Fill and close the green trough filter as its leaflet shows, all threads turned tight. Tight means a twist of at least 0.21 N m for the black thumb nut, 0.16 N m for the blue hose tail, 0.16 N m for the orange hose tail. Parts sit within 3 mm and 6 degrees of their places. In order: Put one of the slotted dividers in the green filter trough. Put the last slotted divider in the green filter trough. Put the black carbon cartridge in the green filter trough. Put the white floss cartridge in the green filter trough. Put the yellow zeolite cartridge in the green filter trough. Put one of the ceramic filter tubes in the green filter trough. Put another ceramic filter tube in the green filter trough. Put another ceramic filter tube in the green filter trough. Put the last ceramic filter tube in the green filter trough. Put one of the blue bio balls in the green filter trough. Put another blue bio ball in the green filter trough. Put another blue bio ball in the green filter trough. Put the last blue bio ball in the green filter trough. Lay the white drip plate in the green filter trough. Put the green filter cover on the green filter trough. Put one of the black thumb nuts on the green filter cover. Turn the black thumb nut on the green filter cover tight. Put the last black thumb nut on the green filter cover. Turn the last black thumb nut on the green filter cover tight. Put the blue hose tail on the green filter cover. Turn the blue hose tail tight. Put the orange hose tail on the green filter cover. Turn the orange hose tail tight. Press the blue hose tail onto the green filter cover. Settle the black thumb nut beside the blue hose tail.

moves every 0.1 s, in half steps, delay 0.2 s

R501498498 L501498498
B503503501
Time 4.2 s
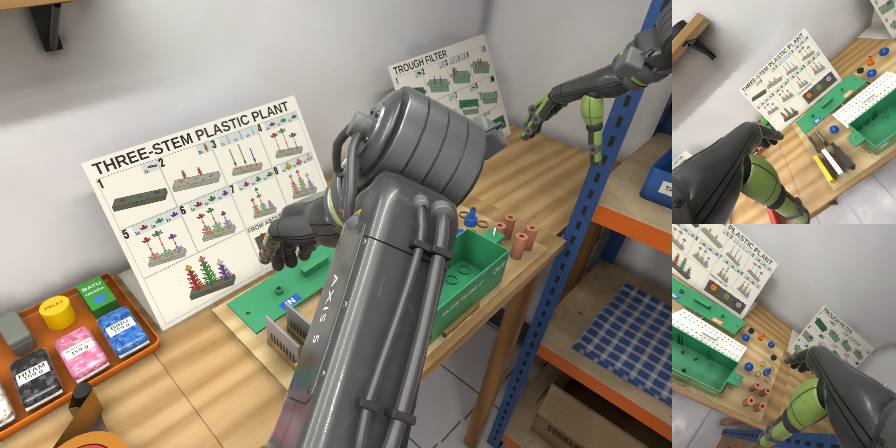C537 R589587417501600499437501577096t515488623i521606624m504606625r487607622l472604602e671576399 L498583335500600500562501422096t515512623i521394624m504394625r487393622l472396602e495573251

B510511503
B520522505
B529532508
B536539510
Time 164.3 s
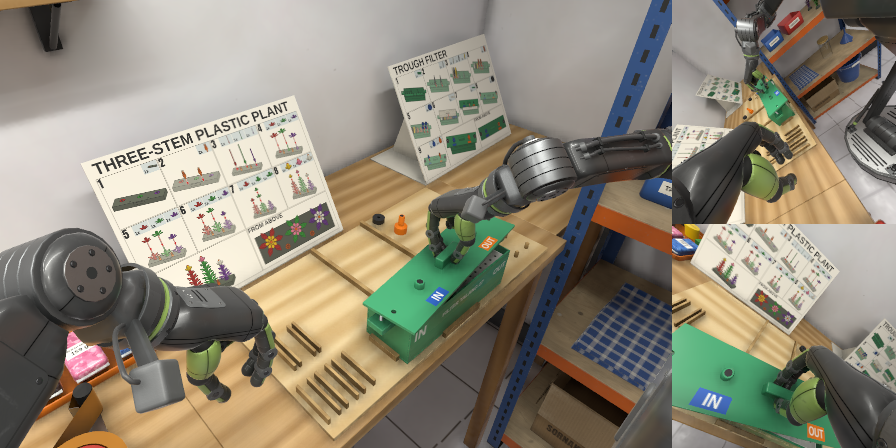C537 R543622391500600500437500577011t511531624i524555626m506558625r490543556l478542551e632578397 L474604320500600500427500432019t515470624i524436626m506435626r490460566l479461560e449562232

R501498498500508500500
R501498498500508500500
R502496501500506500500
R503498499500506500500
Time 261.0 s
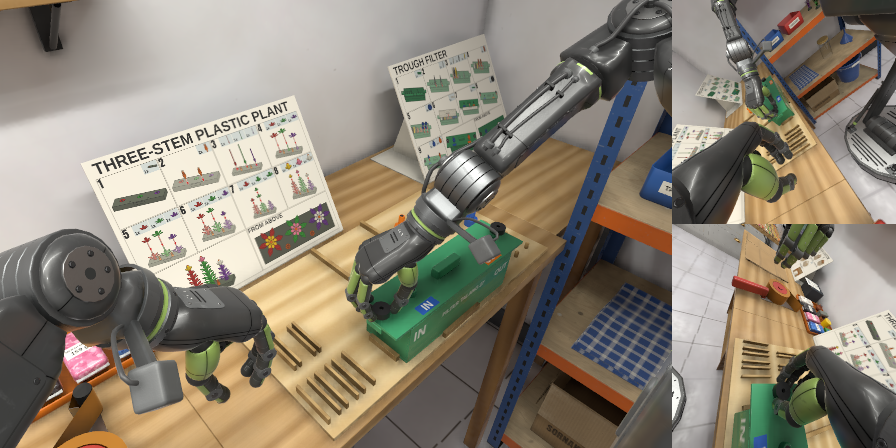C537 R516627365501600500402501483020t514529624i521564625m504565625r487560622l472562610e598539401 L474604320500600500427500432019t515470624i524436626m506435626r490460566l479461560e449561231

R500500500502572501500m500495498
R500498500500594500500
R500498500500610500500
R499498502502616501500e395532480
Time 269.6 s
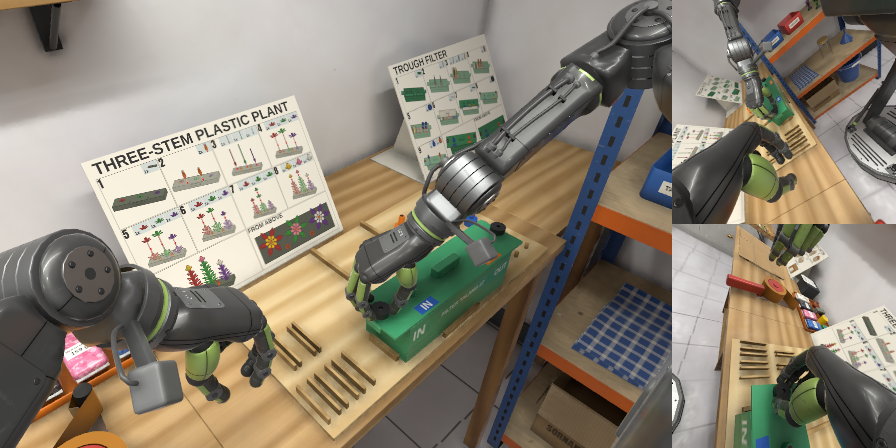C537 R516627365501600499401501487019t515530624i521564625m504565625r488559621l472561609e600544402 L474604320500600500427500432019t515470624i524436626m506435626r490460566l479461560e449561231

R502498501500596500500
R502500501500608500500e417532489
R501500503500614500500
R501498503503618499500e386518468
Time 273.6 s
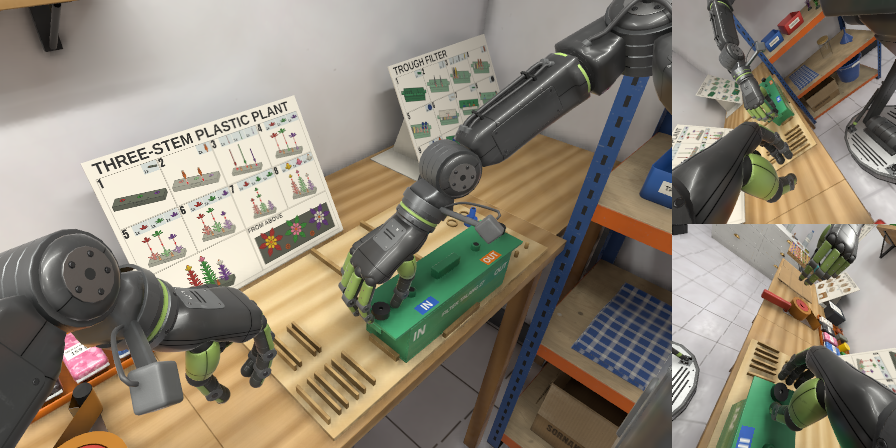C537 R516627366501600500416501446034t515523624i521571625m504571625r488572621l472574609e597541401 L474604320500600500427501432019t515470624i524436626m506435626r490460566l479461560e449561231

R503500499500404500500
R501498498500390500500
R500498500500384500500e401528476
R500498500500382500500
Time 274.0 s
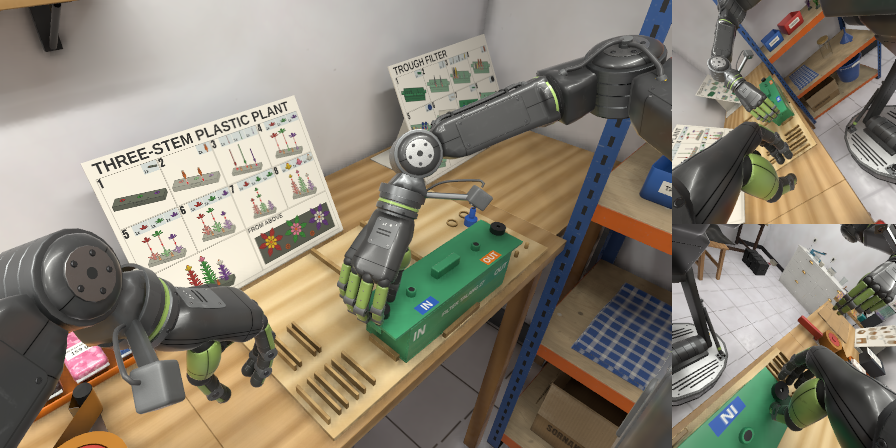C537 R517626366501600500458500409033t515523624i521571625m504571625r488572621l472574609e593555402 L474604320500600500427500432019t515470624i524436626m506435626r490460566l479461560e449561231

R500498500500382500500e397504458
R502502501503380499500
R502502501504382500500e412496453
R502504501503382499500
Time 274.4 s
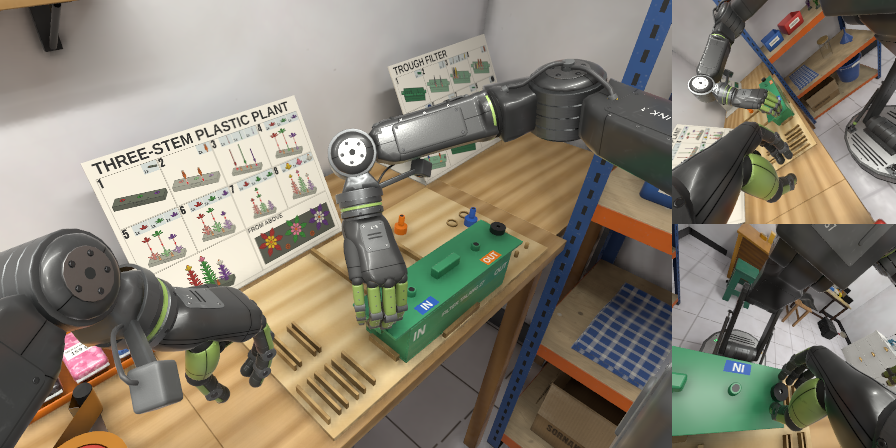C537 R516626366501600498542498409033t515523624i521571625m504571625r488572621l472574609e573559396 L474604320500600500427500432019t515470624i524436626m506435626r490460566l479461560e449561231

R501504503503382499500e439486458
R501502503503412499500 Le499502502
R501498503504458500500
hold
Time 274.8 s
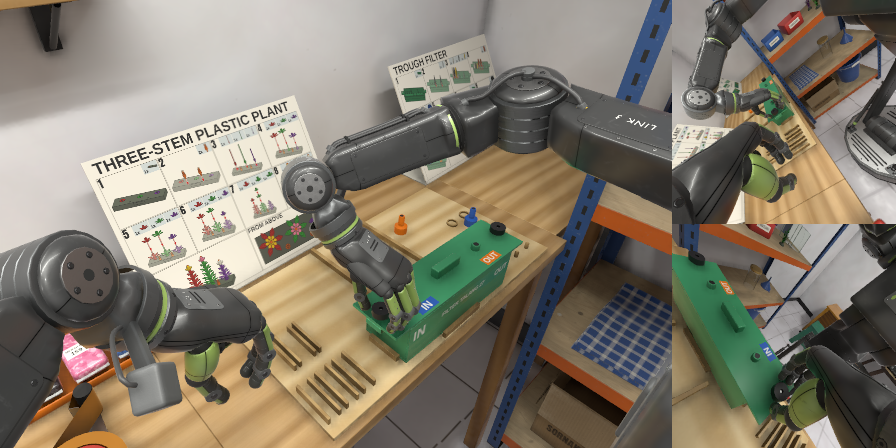C537 R516627366501600498596498473033t515523624i521571625m504571625r488572621l472574609e559558387 L474604320500600500427501432019t515470624i524436626m506435626r490460566l479461560e449560231

hold
hold
R502500501
R502500501
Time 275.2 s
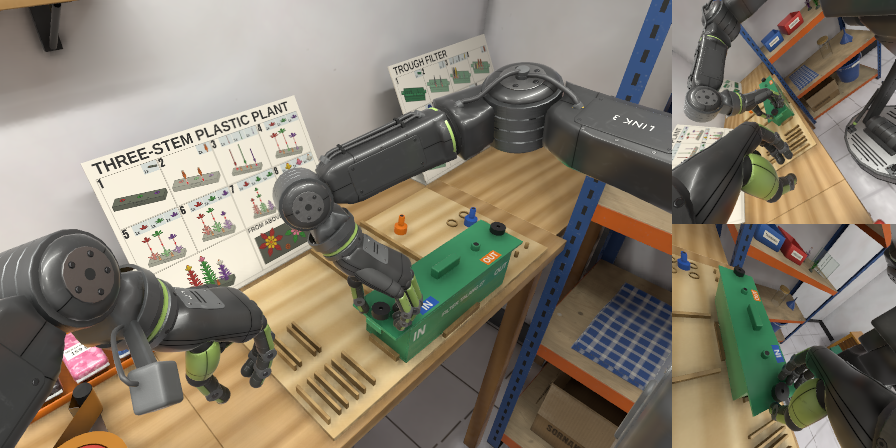C537 R516627367501600500600499491033t515523624i521571625m504571625r488572621l472574609e557557386 L474604320500600500427500432019t515470624i524436626m506435626r490460566l479461560e449561231

R504502502
hold
hold
hold
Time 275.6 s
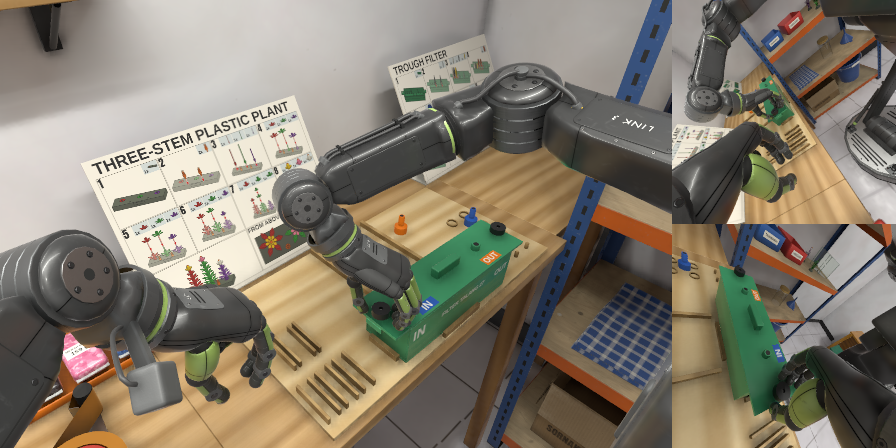C537 R515628367501600501600499491033t515523624i521571625m504571625r488572621l472574609e557558386 L474604320500600500427501432019t515470624i524436626m506435626r490460566l479461560e449561231

R503496499t500507500i500493500m500493500r500493500l500492500
R504494497500502500500t500502500i500499500m500499500r500494500l500494500
Rt500507498i500497499m500498499r500494500l500494500
R503498499500502500500t500504500i500495500m500495500r500495500l500495500
R503498499499502502500t500500501i500496500m500495500r500495500
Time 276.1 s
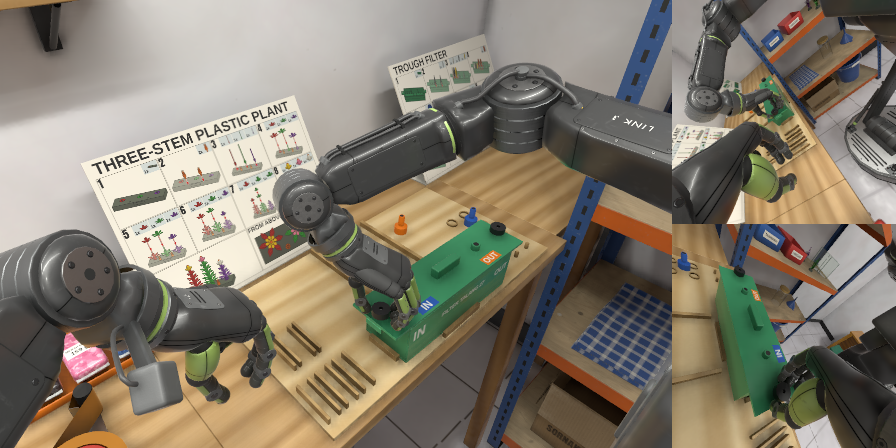C537 R516627367502600501600499491026t515527624i521567625m504567625r488567622l472568609e557558386 L474604320500600500427501432019t515470624i524436626m506435626r490460566l479461560e449561231

R503498499499510502500t500497501i500497501
R504498500500548500500t500502500i500499500m500500499r500497500l501498500e511502508 Le499498502
R504500500500588500500t501510498i500496499m500498499
R504498500502608501500t501516496i499493498m500496499e547510535
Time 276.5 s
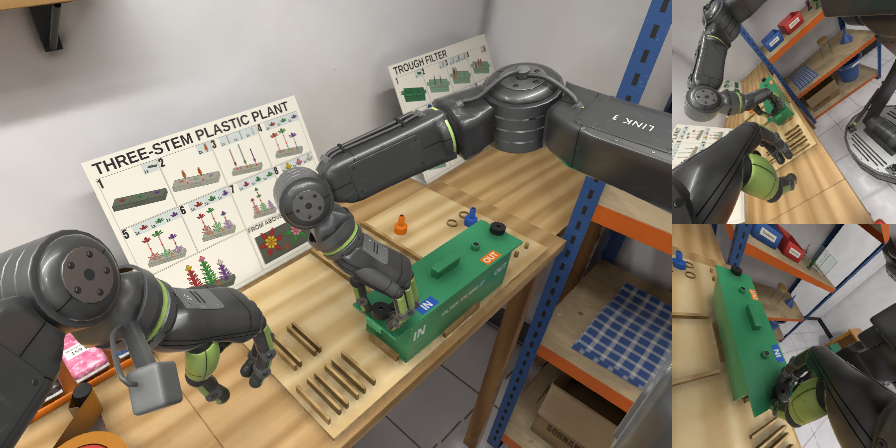C537 R516627367501600500599499487023t515527625i521565626m504565626r488561622l472564609e557558386 L474604320500600500427501432019t515470624i524436626m506435626r490460566l479461560e449561231

R505498498499612502500t501516495i499492497m500494498l500499500
R505498498499612502500t501516495i499490497m501493498r500498500l500498500e577504544
R504498497500612500500
R504498497502612501500e591496538
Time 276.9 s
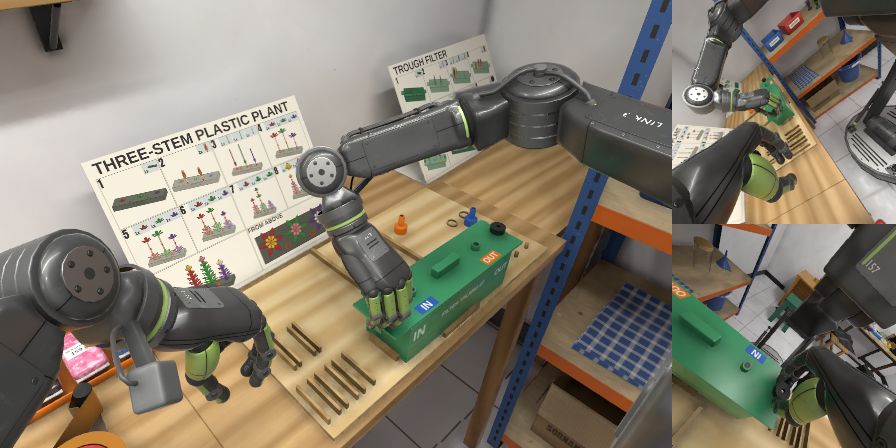C537 R516627367501600500565499424020t515530624i521564625m504565625r488560622l473562609e567560393 L474604320500600500427501432019t515470624i524436626m506435626r490460566l479461560e449560231

R504498497501612503500m500493498e595488531
R503498499501614503500 Le499504506
R501498498499610502500e577466514
R501498498499592502500
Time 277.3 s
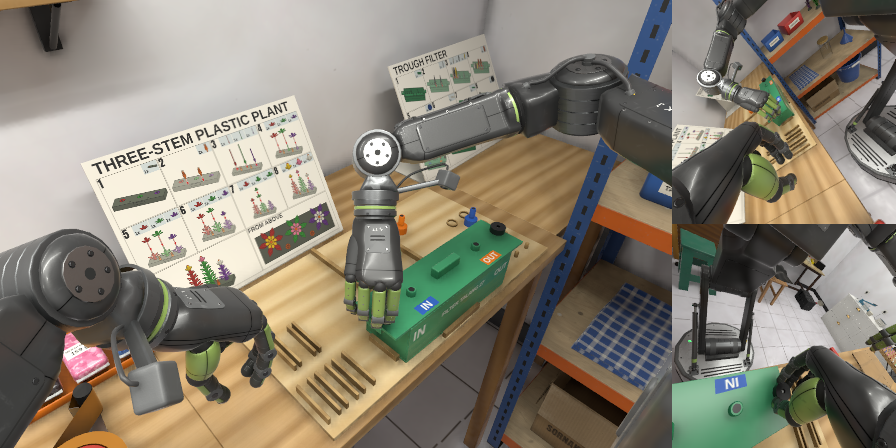C537 R516627366501600501488501401019t515530624i521563625m504565625r488558622l473560609e586558401 L474604320500600500427501432019t515470624i524436626m506435626r490460566l479461560e449560231

R500498500502574501500
R500498500502566501500e505436491
R501498498500550500500
R503496499499524502500
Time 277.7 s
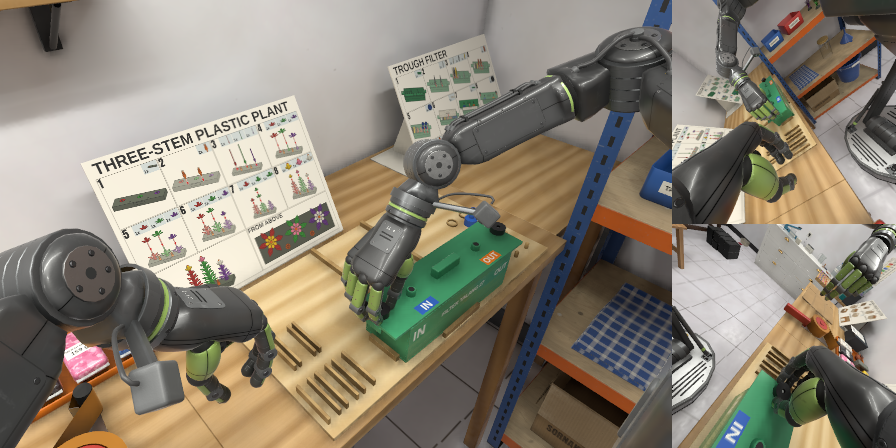C537 R516628366501600500427501432019t515530624i521563625m504565625r488558622l473560609e598550403 L474604320500600500427500432019t515470624i524436626m506435626r490460566l479461560e449561231

hold
hold
hold
Rt501508498i500495499m500496499
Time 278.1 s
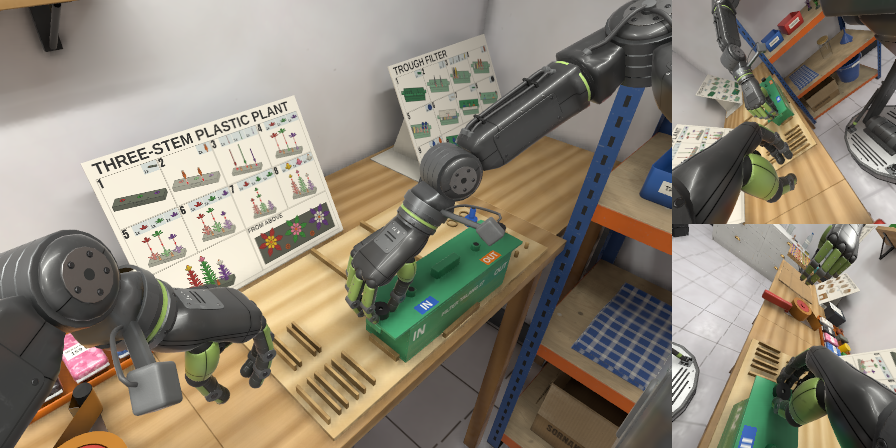C537 R516628366501600500413500450019t515530624i521563625m504565626r488558622l473560609e598542401 L474604320500600500427501432019t515470624i524436626m506435626r490460566l479461560e449561231

R502498501t500499500i500499500m500499500e505510503
Rt500498500i500502500m500502500r500502500l500502500e503518504
Rt500496500i500504500m500504500r500505500l500505500
Rt500494500i500507500m500507500r500509500l499512500
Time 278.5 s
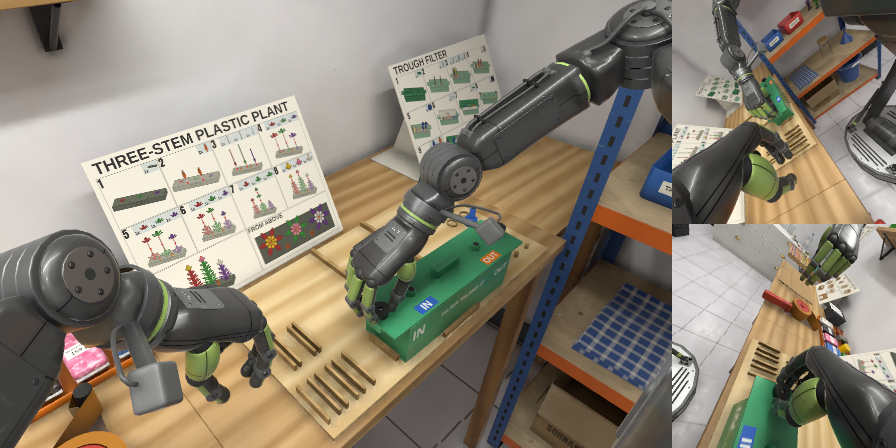C537 R516628366500600500413500450021t515528624i521564626m503565626r488558622l473560609e599542401 L474604320500600500427501432019t515470624i524436626m506435626r490460566l479461560e449561231

Ri500507500m500505500r500509500l500510500
Rt500497500i500504500m500502500r500509500l500508500
Ri500501500
hold
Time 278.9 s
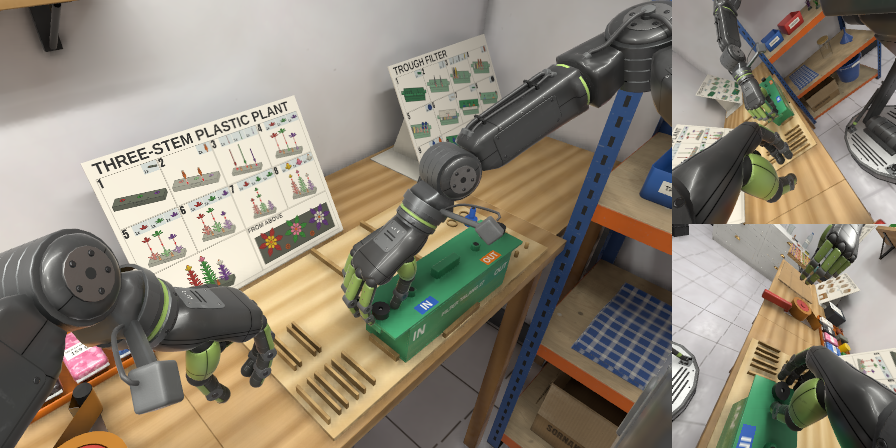C537 R516628366501600500413500450034t514523624i521571626m503572626r488567622l472571609e599544402 L474604320500600500427500432019t515470624i524436626m506435626r490460566l479461560e449560231

hold
hold
R504496497
hold
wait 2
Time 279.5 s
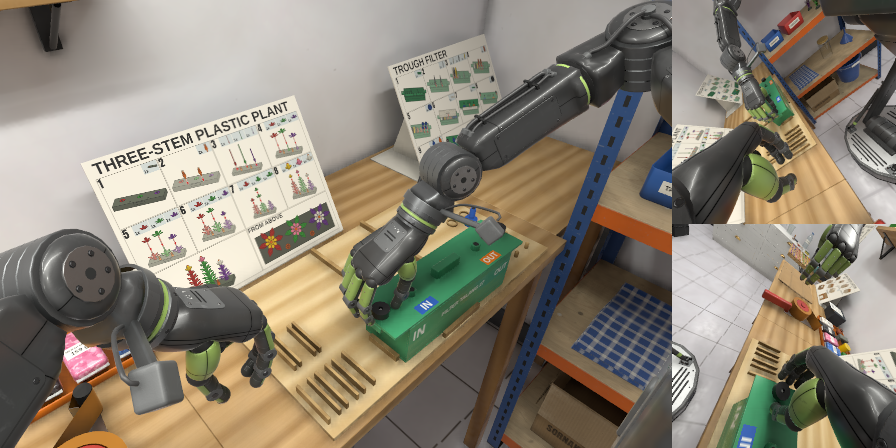C537 R516627366501600500413500450034t514522624i521572626m503571626r488571622l472574609e599543402 L474604320500600500427500432019t515470624i524436626m506435626r490460566l479461560e449560231

R500500500500502500500t501512500i500487500m501487500r500488500l500488500
hold
Rt500504500i500495499m500497499r500493500l500493500
R503498499500502500500t501507498i499498498m500499498r500498500l500498500
Rt502517494i499494497m500497497
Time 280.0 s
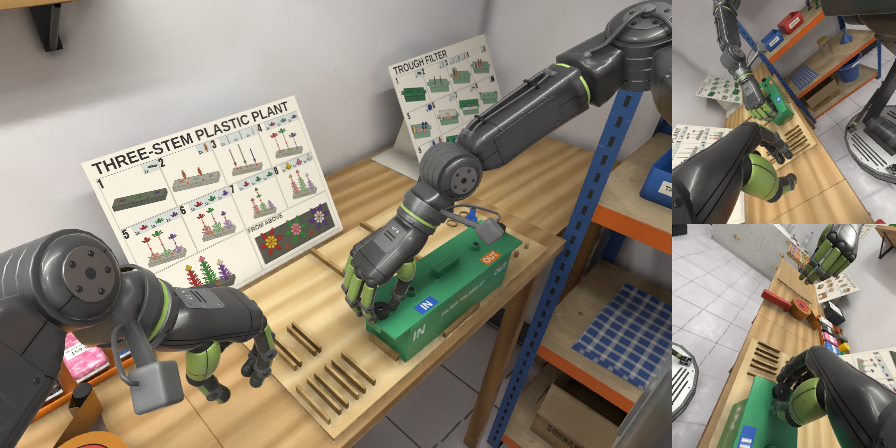C537 R516627366501600500413500451021t515528625i522564626m504564627r488563622l472565609e599543402 L474604320500600500427500432019t515470624i524436626m506435626r490460566l479461560e449560231

Rt502521492i499490496m500494497
R503498499500502500500t501515495i499492498m500495498
R501498498500504500500t501516495i499490497m500493497r500498500l500498500
R500498500500518500500m501493498e494480494
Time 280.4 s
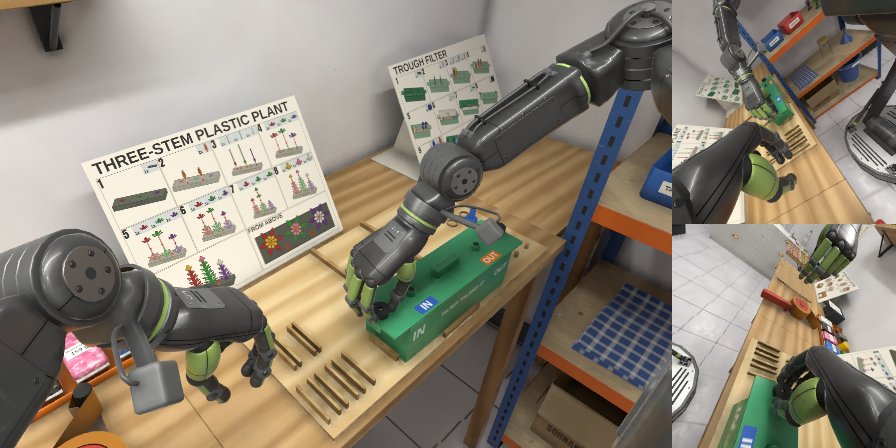C537 R516628366501600500413501452020t515531624i521565625m504565625r488561622l472563609e599543402 L474604320500600500427500432019t515470624i524436626m506435626r490460566l479461560e449560231

R501498498500534500500e494480494
R502500496500540500500e504506502
R501500498500542500500e513538509
R503502499501554498500t503518495e524572515
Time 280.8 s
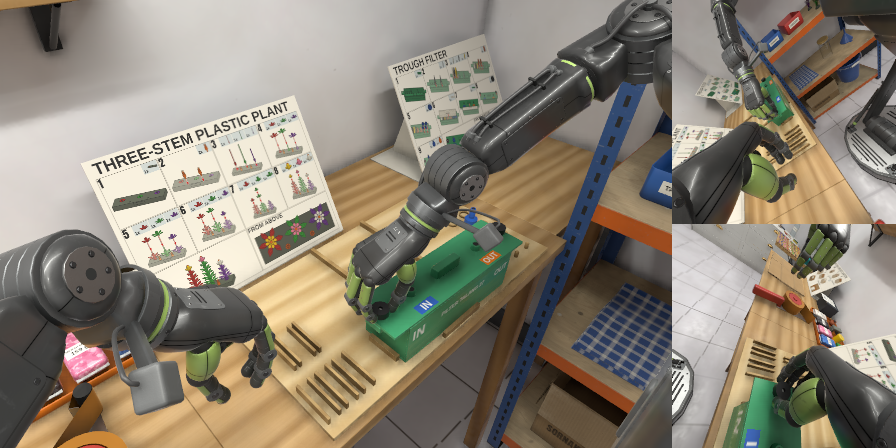C537 R516628366501600500407501463020t515530624i521565625m504565625r488559622l472561609e598540401 L474604320500600500427500432019t515470624i524436626m506435626r490460566l479461560e449561231

R503504499503574499500t504520493i499489497m500492497
R502502501502590501500t504522492i499488496m500491497
R500502500501594503500t504523492i499486496
R502502501501574503500
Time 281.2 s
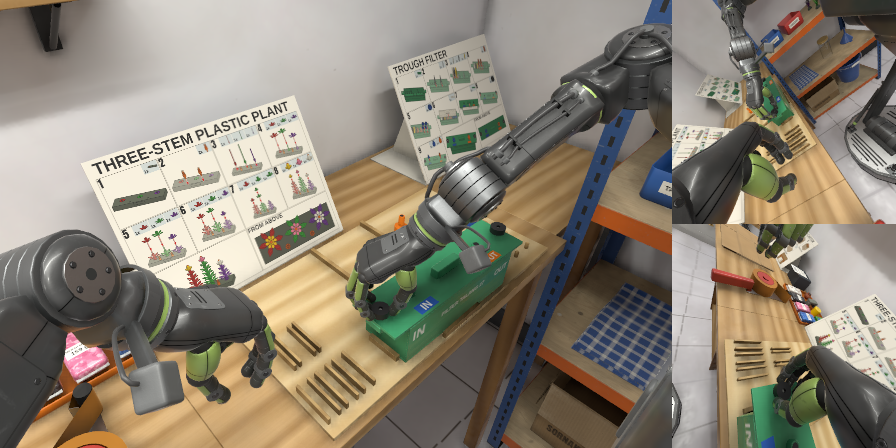C537 R516628365502600500400502503019t514531624i521564625m504566626r488559622l472561609e601552403 L474604320500600500427500432019t515470624i524436626m506435626r490460566l479461560e449561231

R502500501500538500500
hold
R504502502501502498500t507523492i499488496
hold
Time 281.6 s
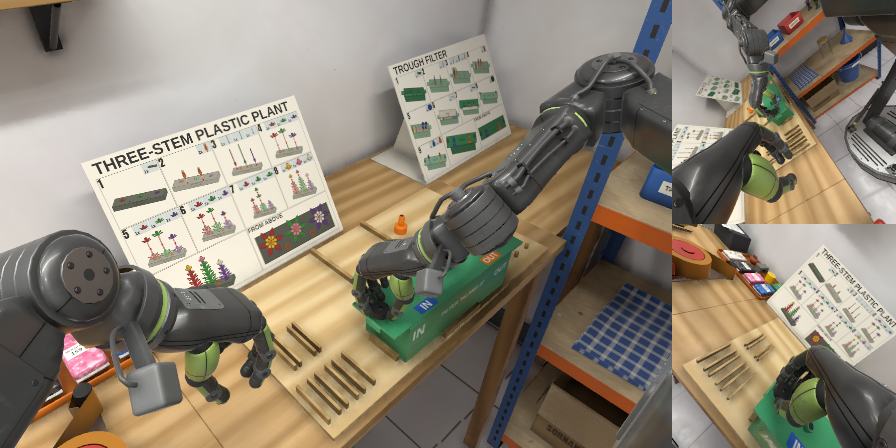C537 R515628365500600500414500551019t512531624i521564625m503565626r488559622l472561609e593559403 L474604320500600500427501432019t515470624i524436626m506435626r490460566l479461560e449561231

hold
R504502502501530498500
R504502502500558500500e442514485
R504502502500570500500 Le500504500
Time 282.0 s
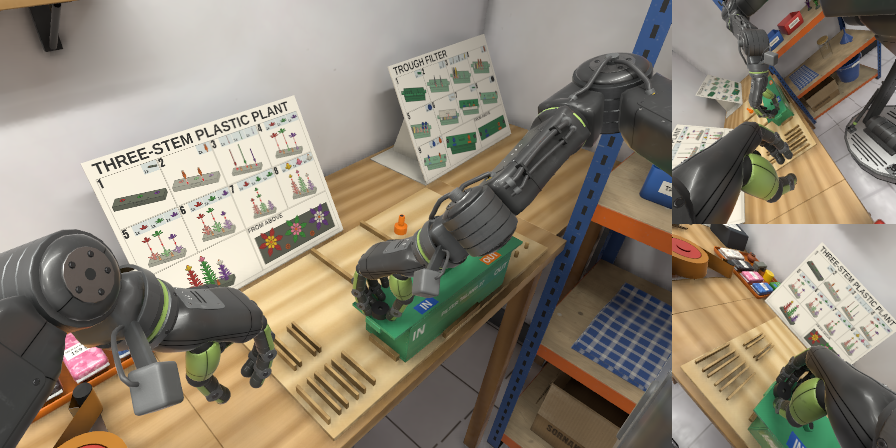C537 R515628365500600500414500552019t512531624i522564625m503565626r488559622l472561609e593559402 L474604320500600500427501432019t515470624i524436626m506435626r490460566l479461560e449561231

R504502502499568497500t508523492i498487496
R504500500499544497500
R506500501
Rt511524491
